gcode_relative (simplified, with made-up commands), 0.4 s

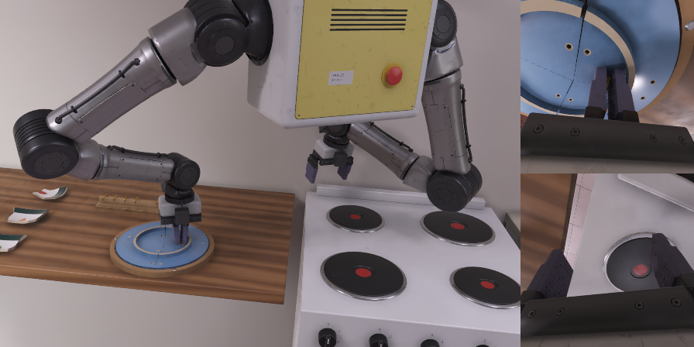R 293 -194 114, 21 3 -98, 1 -100 -3, 94. L 232 246 29, 0 0 -100, -14 -99 0, 7. Base. Camera -875 561 678, 84 -39 -38, -41 -91 5

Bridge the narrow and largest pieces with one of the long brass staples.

T2 G91 G1 X1.4 Y-0.3 Z10.2 A0.0 B0.0 C0.2 S17.8
